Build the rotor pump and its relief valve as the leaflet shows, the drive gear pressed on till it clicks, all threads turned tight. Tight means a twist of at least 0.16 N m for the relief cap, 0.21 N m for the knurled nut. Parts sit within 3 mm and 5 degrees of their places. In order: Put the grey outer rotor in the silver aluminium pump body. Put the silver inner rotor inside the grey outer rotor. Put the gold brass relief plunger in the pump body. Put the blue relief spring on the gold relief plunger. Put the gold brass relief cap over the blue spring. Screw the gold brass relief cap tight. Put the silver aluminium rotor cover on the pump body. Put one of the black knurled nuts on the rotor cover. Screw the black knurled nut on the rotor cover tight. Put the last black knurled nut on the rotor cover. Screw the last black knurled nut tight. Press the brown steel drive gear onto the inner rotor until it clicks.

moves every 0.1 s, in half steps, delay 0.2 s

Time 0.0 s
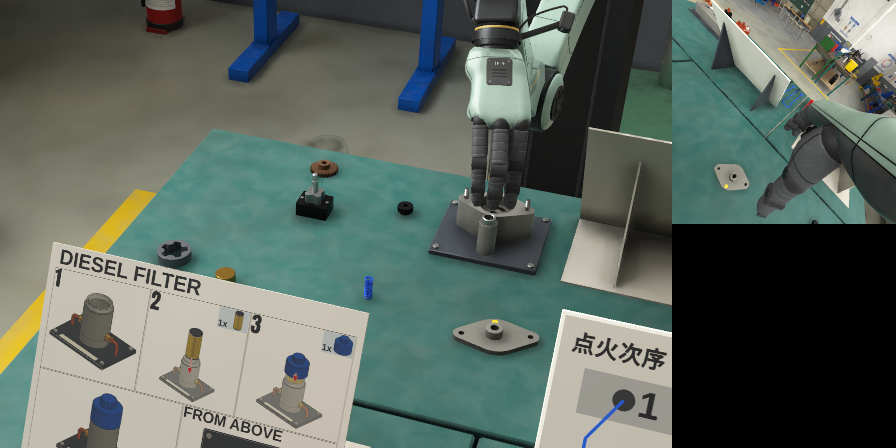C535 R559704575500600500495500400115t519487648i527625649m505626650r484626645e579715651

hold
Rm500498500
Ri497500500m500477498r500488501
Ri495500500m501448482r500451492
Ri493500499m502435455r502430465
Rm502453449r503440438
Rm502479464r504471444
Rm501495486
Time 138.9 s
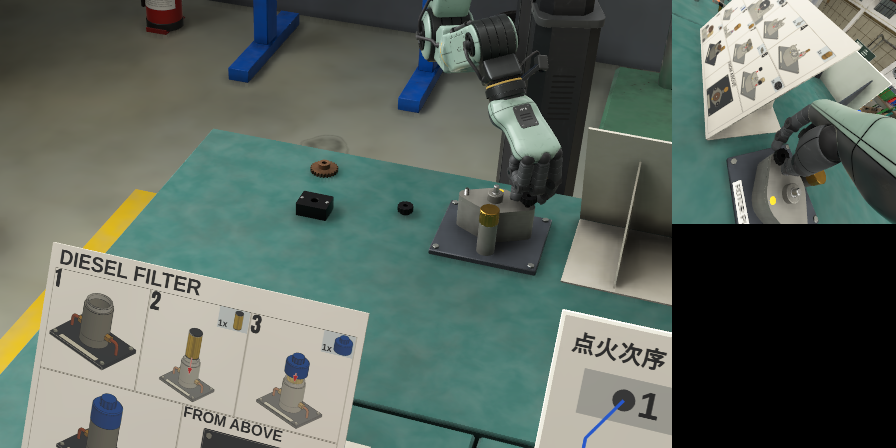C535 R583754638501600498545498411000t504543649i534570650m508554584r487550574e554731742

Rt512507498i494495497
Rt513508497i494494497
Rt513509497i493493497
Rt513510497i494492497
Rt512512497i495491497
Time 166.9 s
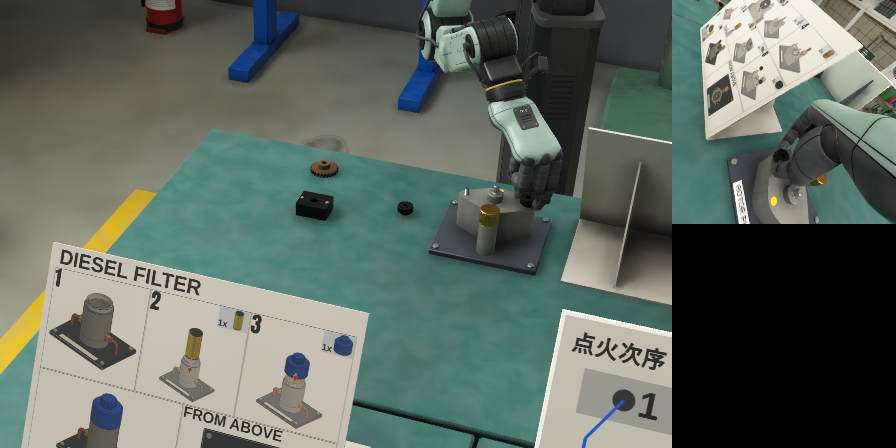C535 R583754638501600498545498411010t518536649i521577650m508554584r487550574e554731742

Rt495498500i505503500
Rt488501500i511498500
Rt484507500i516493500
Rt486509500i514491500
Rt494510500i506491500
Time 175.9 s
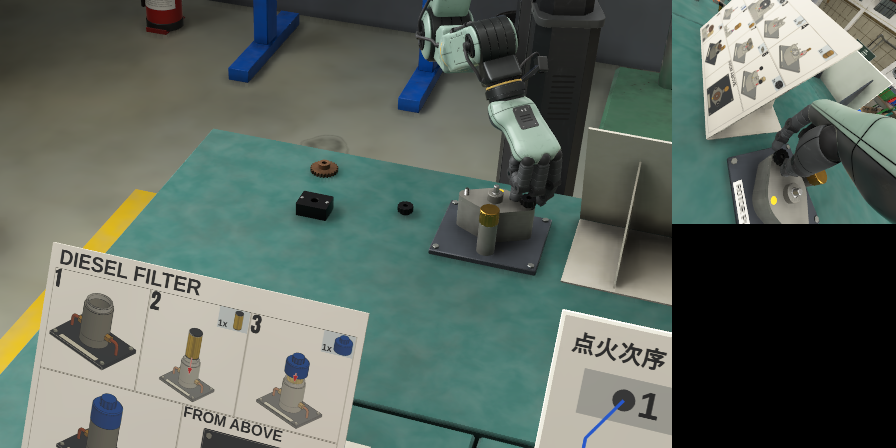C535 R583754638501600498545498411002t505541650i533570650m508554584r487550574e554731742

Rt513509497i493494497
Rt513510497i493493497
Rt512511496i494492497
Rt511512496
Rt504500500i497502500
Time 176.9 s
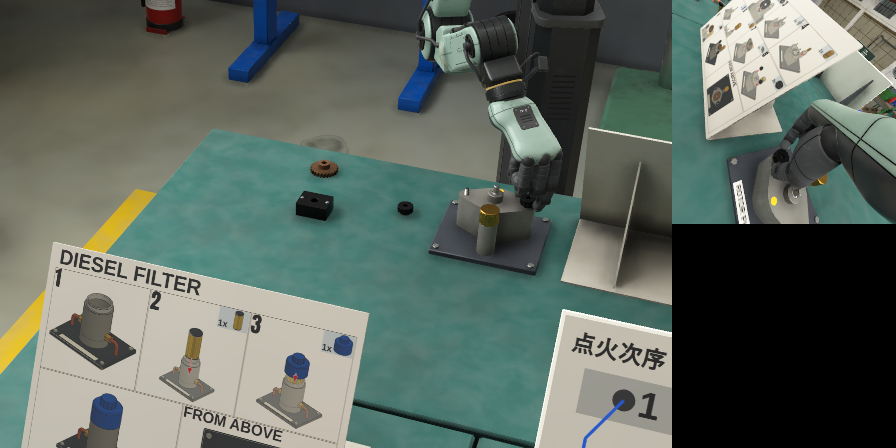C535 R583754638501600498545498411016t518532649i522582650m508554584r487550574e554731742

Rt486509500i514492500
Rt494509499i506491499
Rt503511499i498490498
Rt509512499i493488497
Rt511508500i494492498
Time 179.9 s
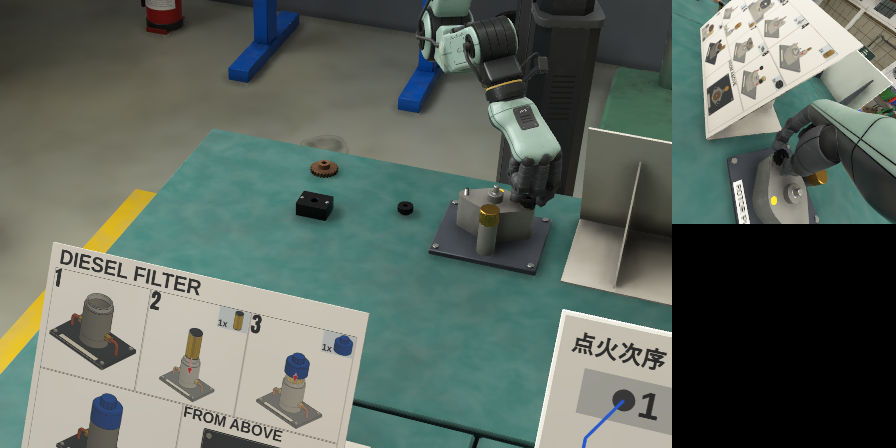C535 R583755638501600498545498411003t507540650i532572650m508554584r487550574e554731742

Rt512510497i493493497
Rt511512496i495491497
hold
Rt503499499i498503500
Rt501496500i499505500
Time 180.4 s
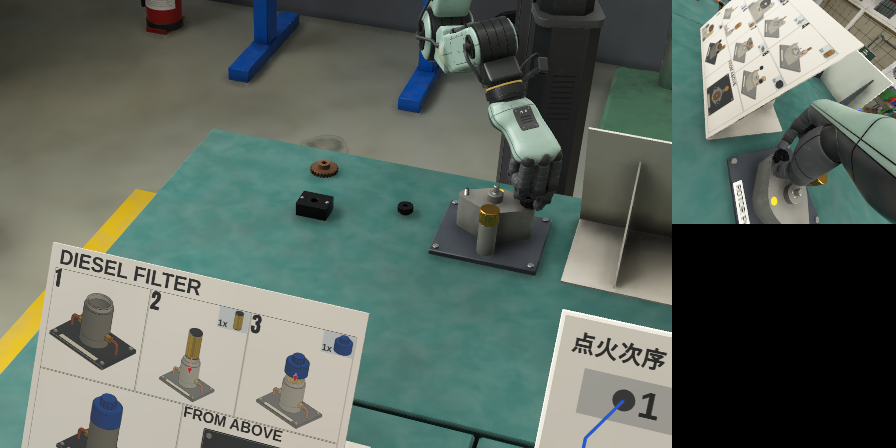C535 R583755638501600498545498411010t518536649i522577650m508554584r487550574e554731742

Rt499496500i500505500
Rt494498500i506503500
Rt487503500i512498500
Rt484508500i516493500
Rt487510500i512491500
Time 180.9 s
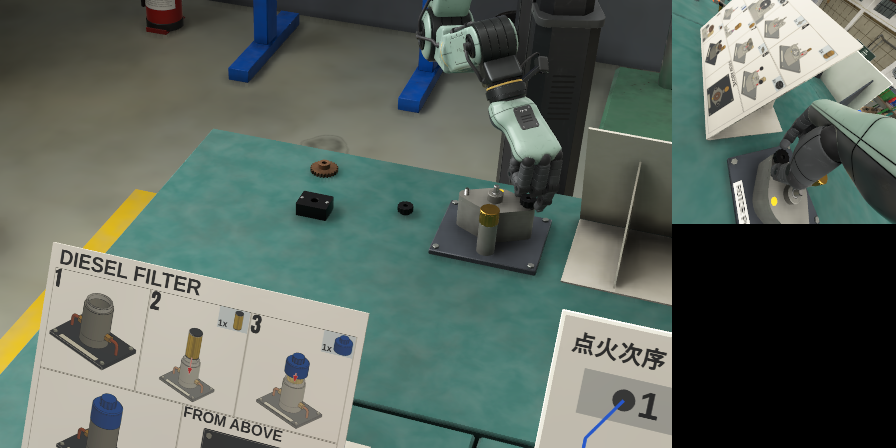C535 R583754638501600498545498411017t515532649i524582650m508554584r487550574e554731742

Rt496510500i505491500
Rt505511499i497490498
Rt510512499i494488497
Rt511508500i494492498
Ri495495498
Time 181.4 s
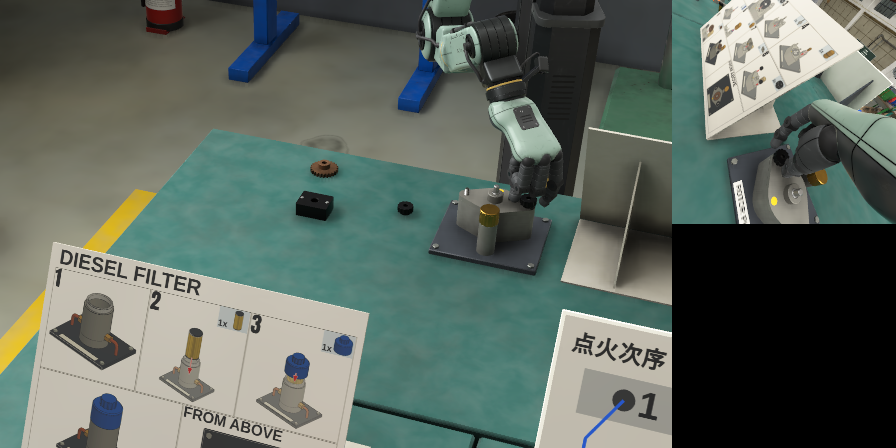C535 R583755638500600498545498411000t503543649i536569649m508554584r487550574e554731742

Rt511507499
Rt512507498i495495497
Rt513508497i494495497
Rt514509497i493495497
Rt513510497i493494497
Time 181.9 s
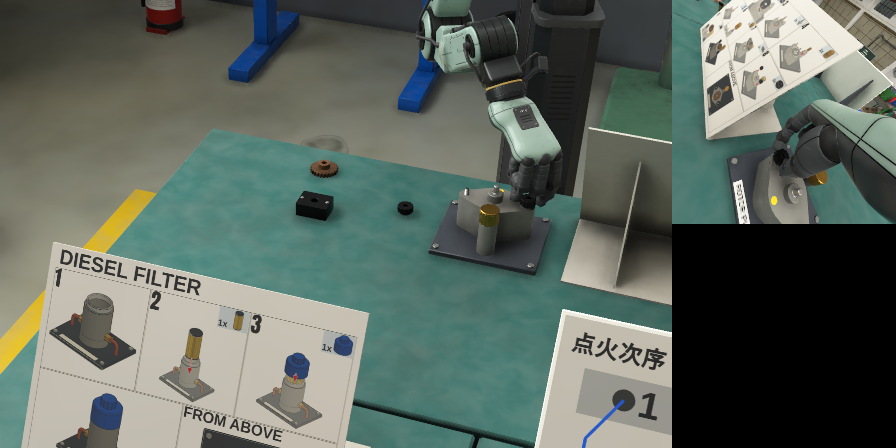C535 R583755638501600498545498411005t507539649i531573650m508554584r487550574e554731742

Rt512511497i494492498
Rt511512497i496491498
Rt506500499i497502500
Rt504497500i498505500
Rt502496500i499506500
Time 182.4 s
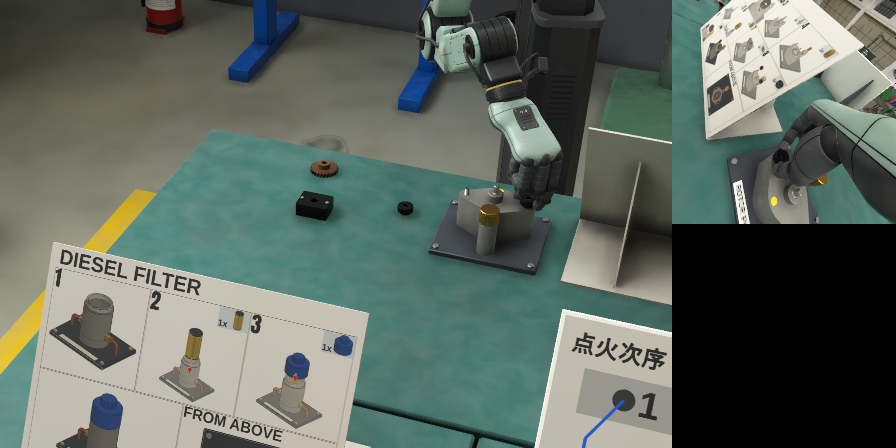C535 R583755638501600498546498411011t517536649i522577650m508554584r487550574e554731742

R500500500t497498500i503503500
Rt490501500i510499500
Rt484506500i515494500
Rt485509500i515492500
Rt492509499i508492499
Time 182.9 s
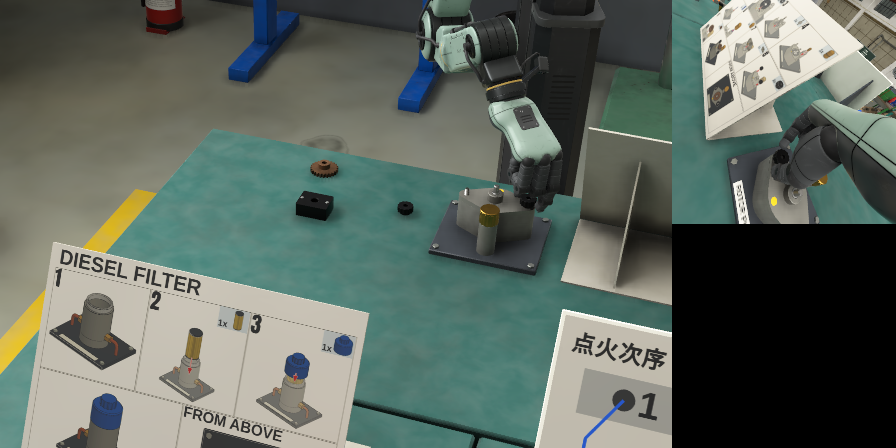C535 R583755638501600498545498411014t509534649i530580650m508554584r487550574e554731742

Rt502511499i500490498
Rt508512499i494489498
Rt510512499i494489498
Rt511507500i496494499
Ri496495498
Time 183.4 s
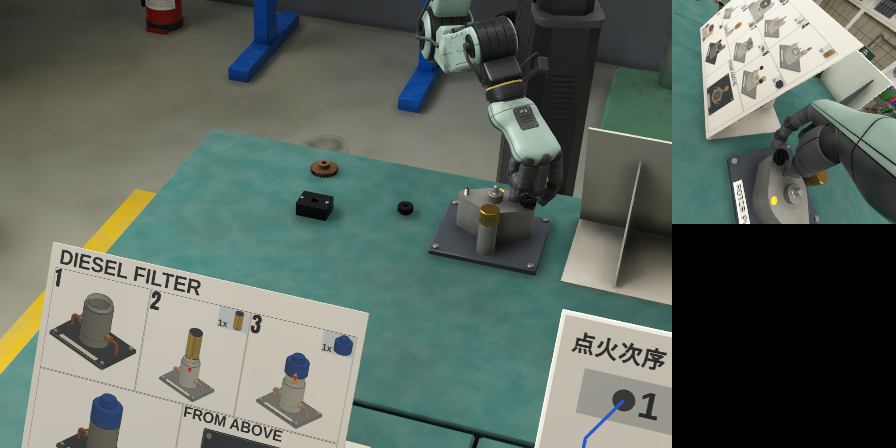C535 R583755638500600498545498411000t502543649i536569649m508554584r487550574e554731742

Rt512506499i494496498
Rt513507498i493496497
Rt515507498i493496497
Rt515508497i493495497
Rt516509498i494494498
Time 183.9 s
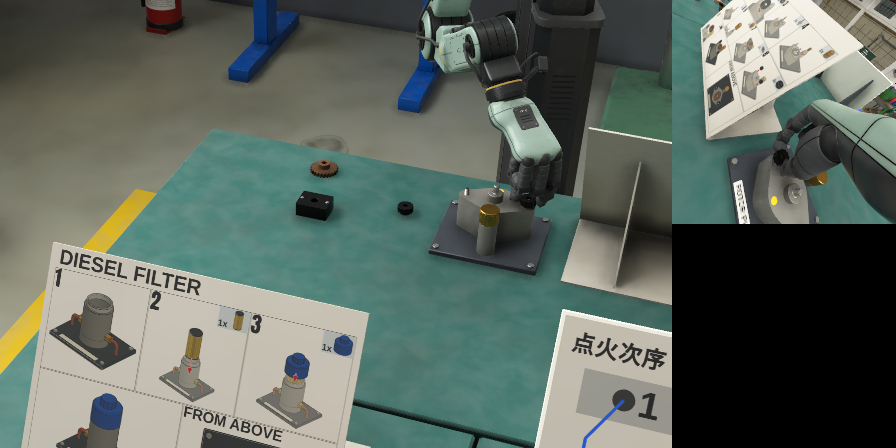C535 R583755638501600498546498411004t505540648i529573650m508554584r487550574e554731742

Rt516510498i495492498
hold
Rt507508498i498495498
Rt501499499i498503499
Rt500495500i498508500
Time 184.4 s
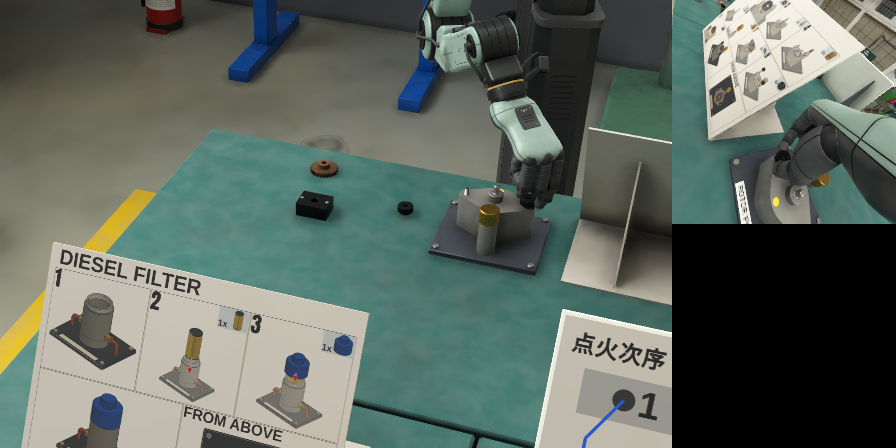C535 R584755638501600498546498411008t519537649i522575650m508554584r487550574e554731742

hold
hold
hold
hold
hold
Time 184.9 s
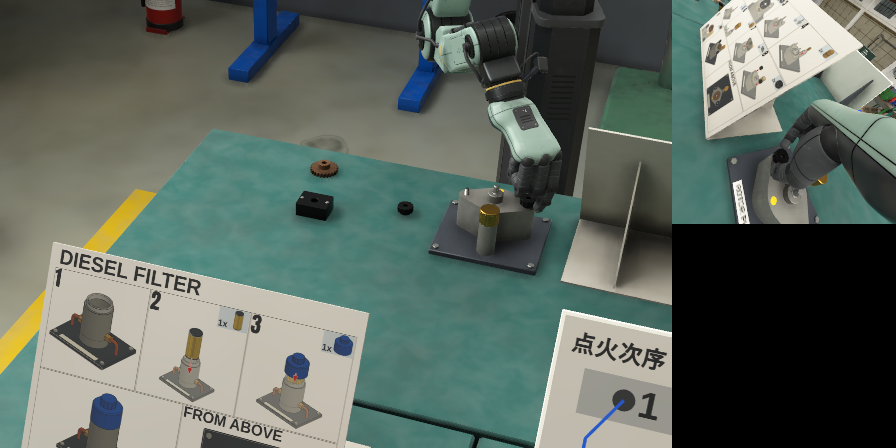C535 R583755638501600498545498411017t519532649i521583650m508554584r487550574e554731742

Rt500499500i499499500m500499503r500499502
Rt500498500m500498505r500499505
Rr500499505
R500500500501500501500t501500500i500498500m500500503
R499500496504500502500
Rt500505500i500497500
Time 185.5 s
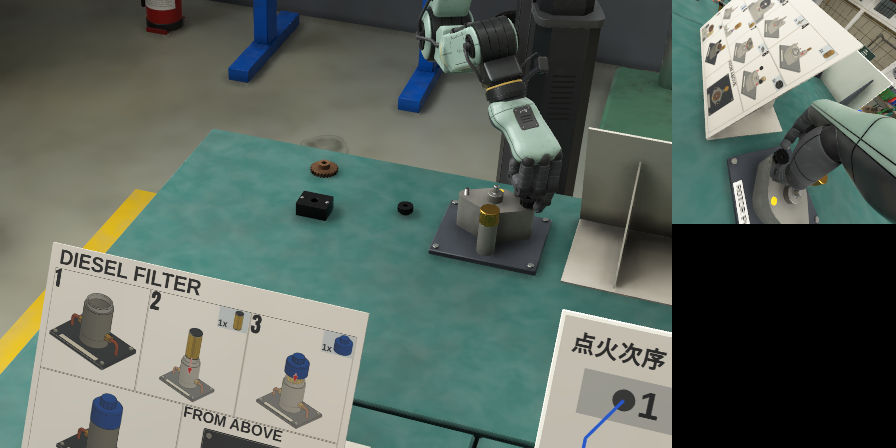C535 R583755638500600498545498411017t519531649i520582650m508552588r487549579e554731742

R500502497t500506500i501495500
Rt500506500i501495500
Rt500500499i501495500
Rt500503499i500498500
Rt501517495i502485495m500500499r500500498
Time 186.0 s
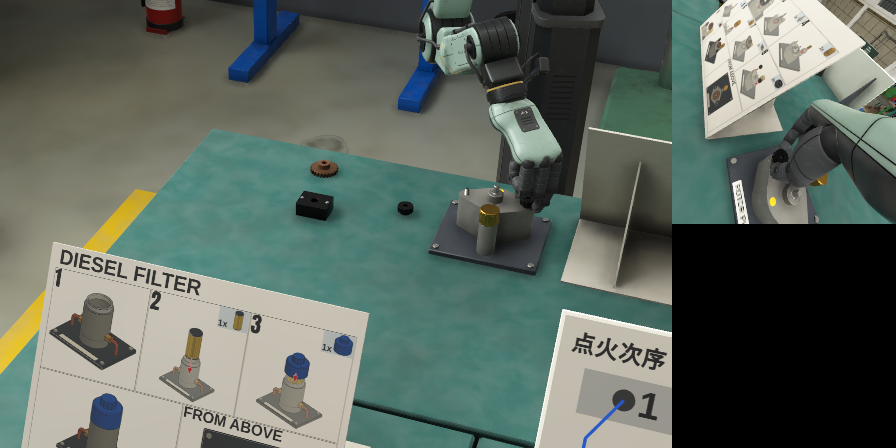C535 R583755637500600500545500411012t519534650i521578650m508553589r487549580e555731740

R500500500t503532489i504472489m500500496r500500496
Rt505541483i507464483
R500498500500502500500i507465484m500500496r500500496
R499498499500506500500m500500496r500500497
R499498499500508500500m500500496r500500497
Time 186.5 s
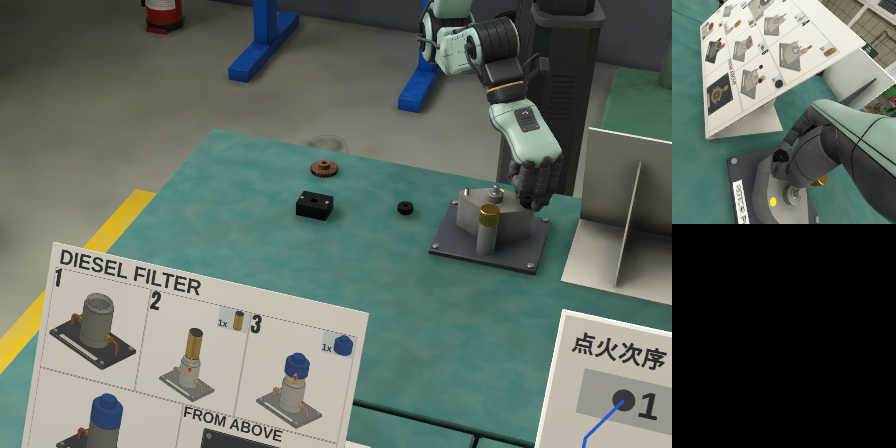C535 R583755638500600500545500411009t519536648i521575650m508553585r487549576e555731740

R499498499500508500500t505539484m500500496r500501497
R499498499500508500500
Rm500500496r500501497
R499498499500504500500
Rm500500497r500501497
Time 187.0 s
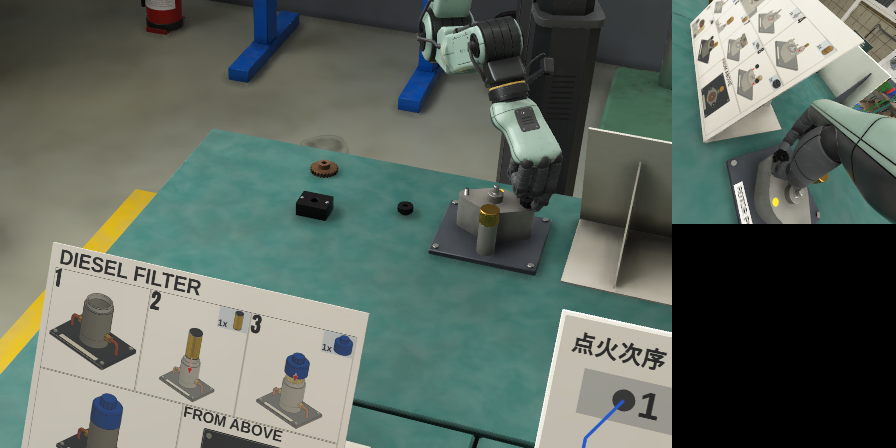C535 R583755638500600500539500408009t518536648i521575650m508553579r487550571e554731741

R499498499499504501500t507539484m500501498
hold
R499498499500504500500r500501499
R497498497500508500500
R497498497500510500500
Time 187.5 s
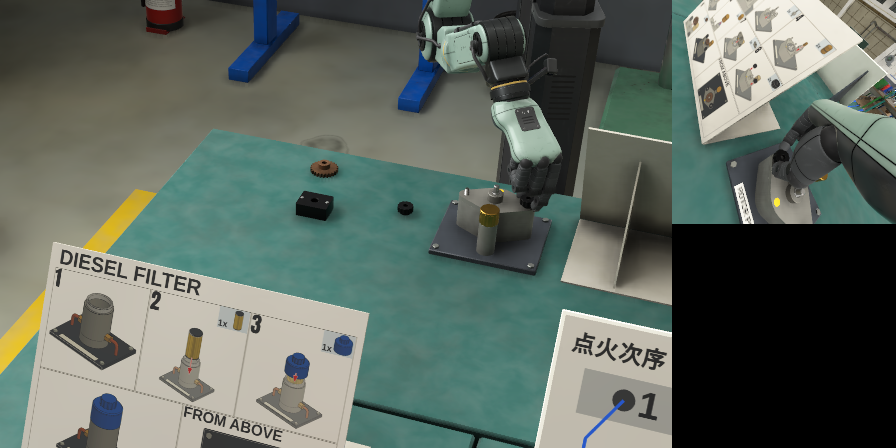C535 R584755638500600500537500407009t517536648i521575650m509554576r487551568e554731742

R499498499500510500500
R499498499500508500500
R499498499500506500500
hold
R499498499499504501500t510539484
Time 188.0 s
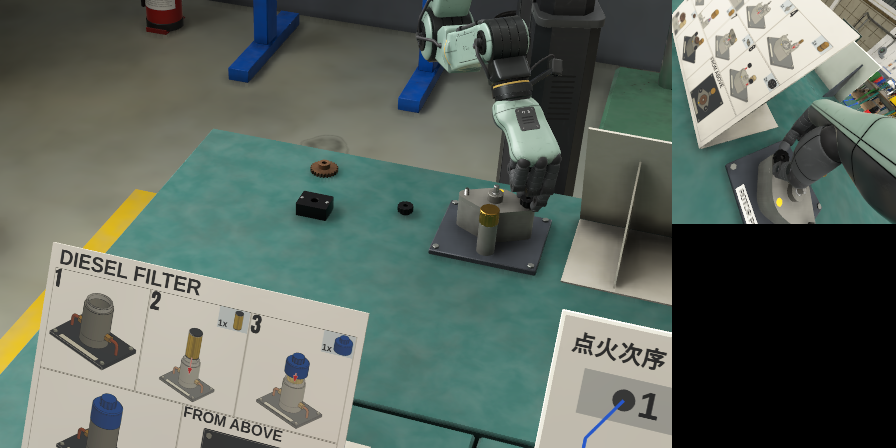C535 R583755637500600500530500405009t517536648i521575650m509554576r487552568e554731742

hold
R499498499500504500500
R499498499500506500500
R499498499500508500500
R499498499500508500500
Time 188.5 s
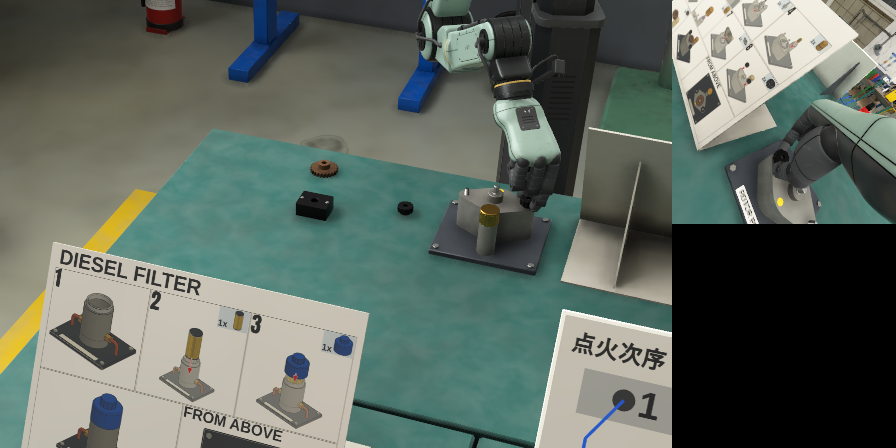C535 R583755637500600500526500404009t517536648i521575650m509554576r487552568e554731742

R499498499500508500500
R499498499500510500500
R500498500500510500500
R500498500500508500500t512539484i507466485
R499498499500506500500
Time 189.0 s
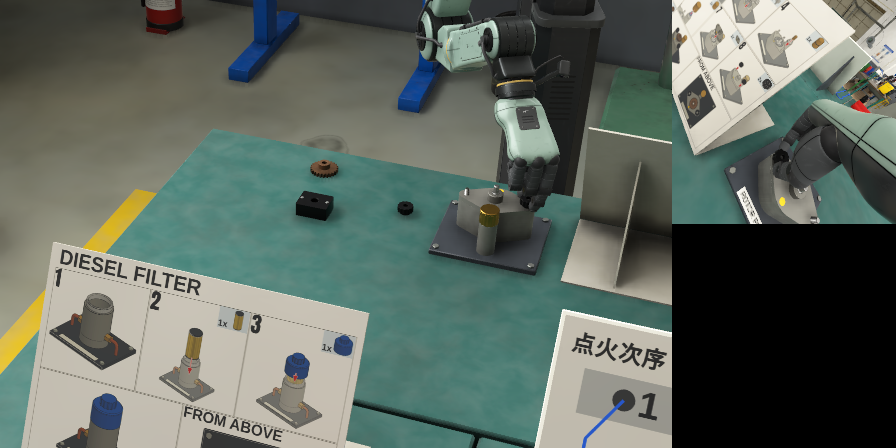C535 R583755637500600500520500402009t516536648i521575650m509554576r487552568e554731743

R499498499500506500500
hold
R500498500500504500500
R500498500500504500500
R500498500500506500500t514540483
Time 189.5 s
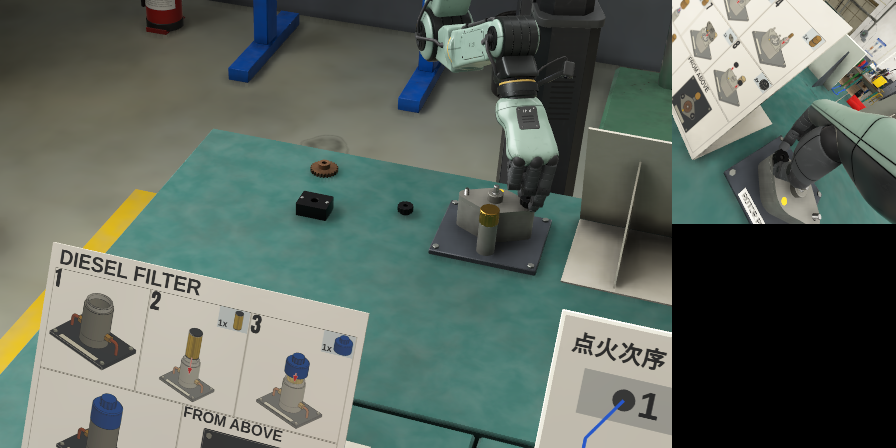C535 R583755637500600500516500401009t516536648i521575650m509554576r487552568e554731743

R500498500500508500500
R500498500500508500500
R500498500500506500500
R500498500500506500500
hold
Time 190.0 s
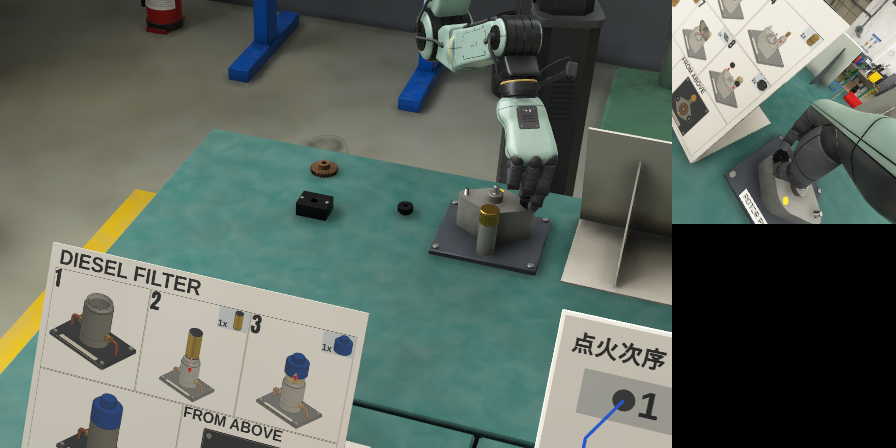C535 R583755637500600500511500401009t516536648i521575650m509554576r487552568e553731743

R500498500501504501500
R500498500501504501500
R500498500500506500500
R500498500500510500500t515540483i506467485
R500498500500510500500
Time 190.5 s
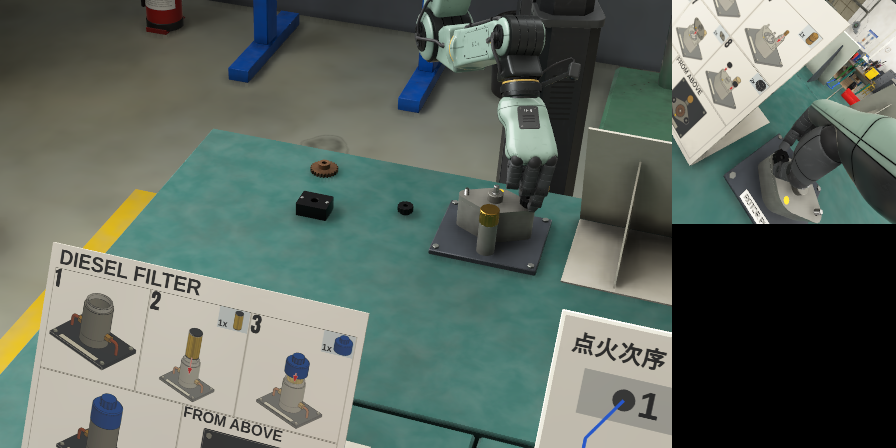C535 R583755637500600500508500400009t516536648i521575650m509554576r487552568e553731743

R500498500500510500500
R500498500500510500500
R501500499500510500500t515540483i504466484
R503500500500508500500
hold
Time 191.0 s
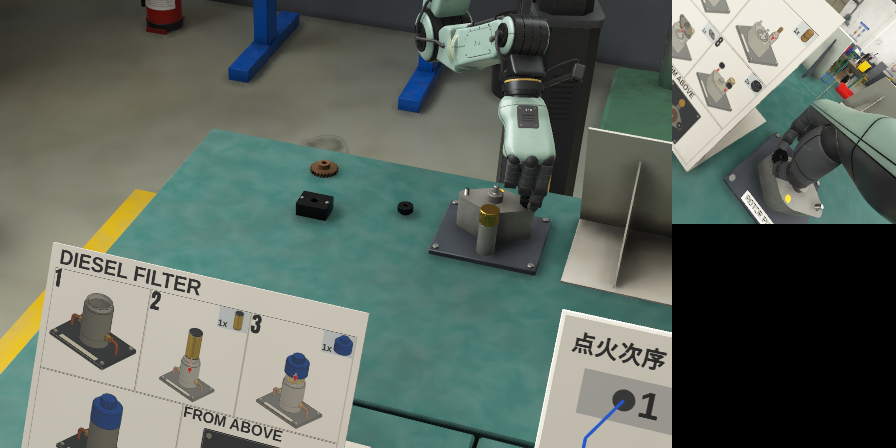C535 R583755637500600500499500400009t516536648i523575650m509554576r487552568e553731742

R500498500t516540483i505467485
hold
hold
Rt508521494i501483494
R501496499t499500500i499500500
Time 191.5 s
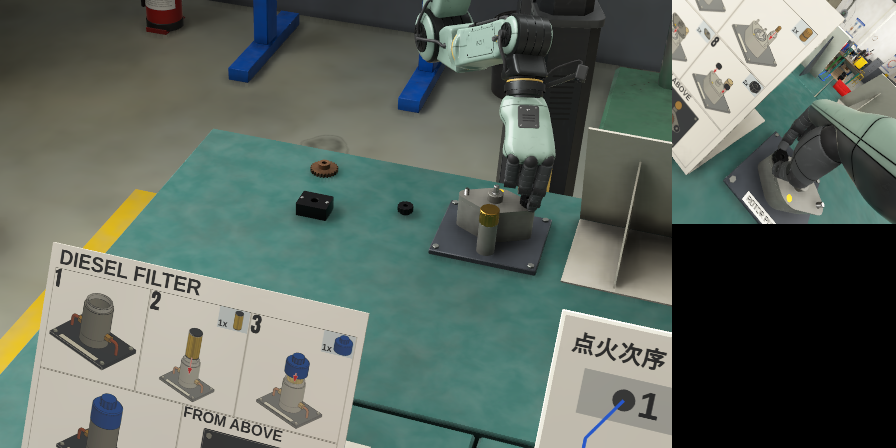C535 R583755637500600500498500400010t517536649i523575650m509554576r487552568e553731742

Rt499499500
Ri499501500
Rt501500500
Ri500501500
Rt502496499i500505499m500500501r500500501
Rt503492499i499510499m500499506r500498505
Rt503493499i498508500m500498509r500499506
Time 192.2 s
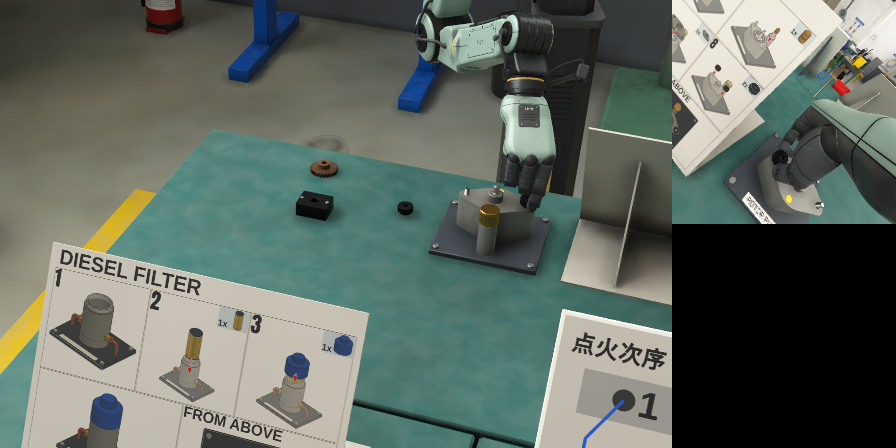C535 R583754637500600500497500400015t516532649i522578650m509554576r487552568e553731742

Rt502497500i499504501m499498509r500499506
R500490503i499499501m499500507r500499506
R499478501t500500501i499500500m500500505r500499506
R491468503r500499505
R480464508
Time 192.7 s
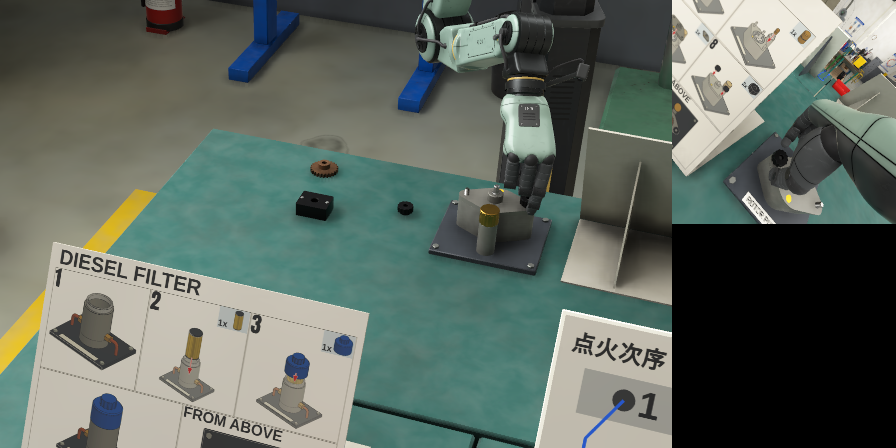C535 R583752637500600500497500400023t519526648i520586650m508552588r487549577e554731741

R458468517501502501500
R436476525501504501500
R424486530500504500500
R424492530500504500500
R437496526501504501500
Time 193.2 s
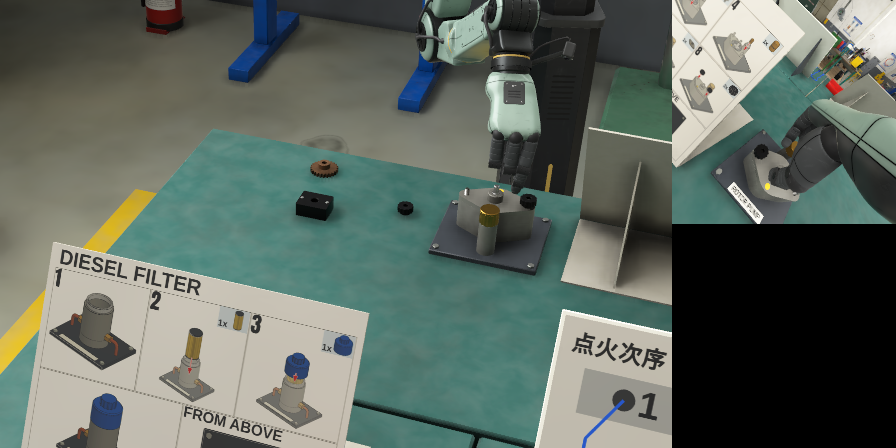C535 R572745641500600500495500400024t519526649i519587650m508552589r487549580e553731746

R451498518501504501500
R464500512
R471500510
R466502513499502501500
R454506518499504501500
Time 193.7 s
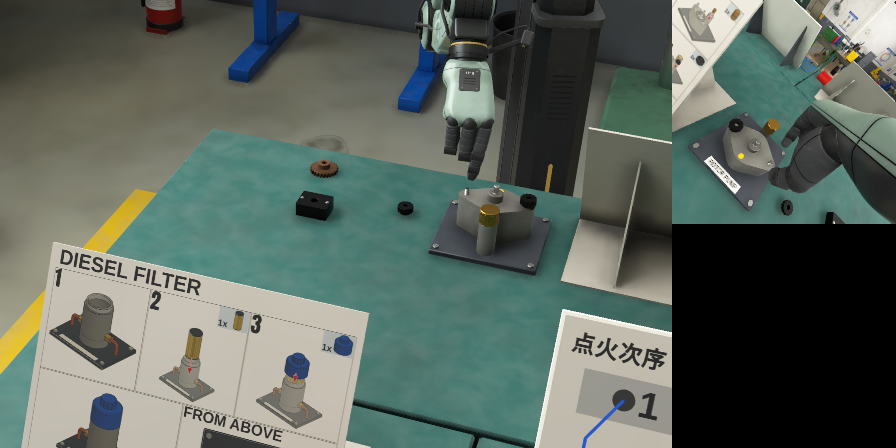C535 R558744647500600500493500400024t519526649i519587650m508552589r487549580e555731752

R438514525501506501500
R427526528501506501500
R428544526500506500500
R438564525
R457572519500504503500
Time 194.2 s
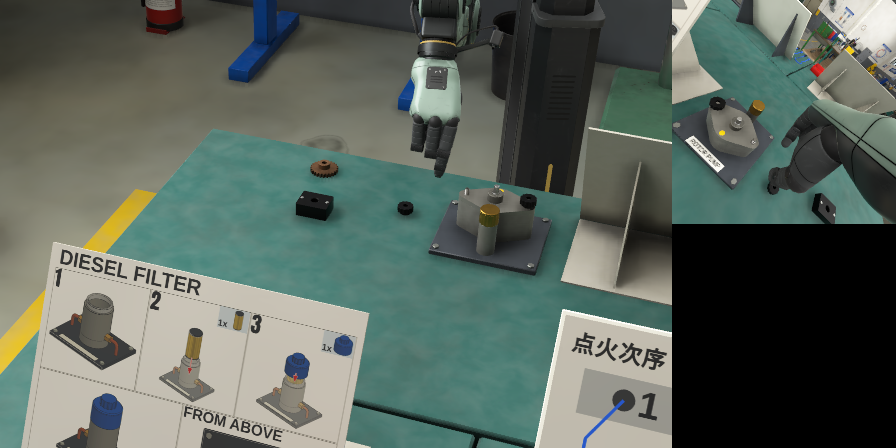C535 R542748653500600500489500401024t519526649i519587650m508552589r487549580e561729759

R474570511500504503500
R489556505
R497538500
R500522500
R501510501
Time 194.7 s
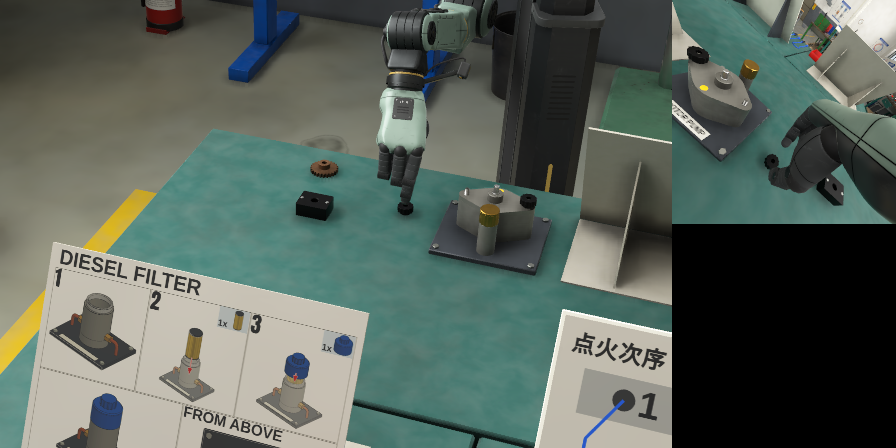C535 R534766657500600500486500401024t519526649i519587650m508552589r487549580e566727764

R501502501
hold
hold
hold
R499508499
R500516497
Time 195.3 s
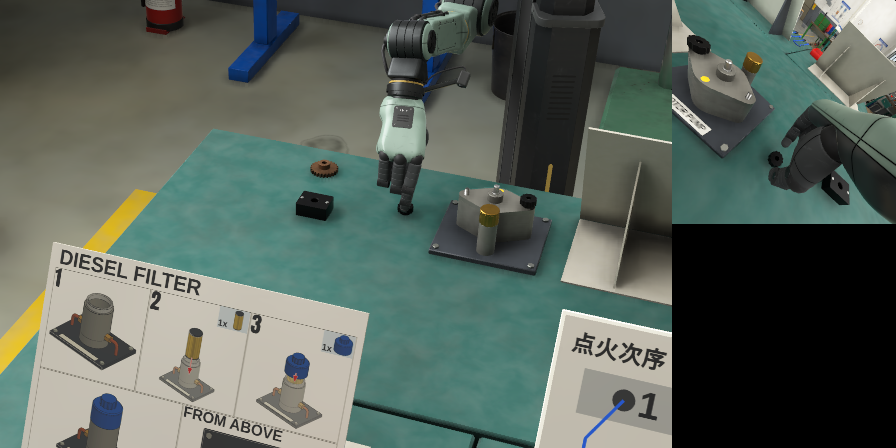C535 R534767657500600500486500401024t519526649i519587650m508552589r487549580e567727765

R500518497
R500518497
R500514500
R500508500
R500504500
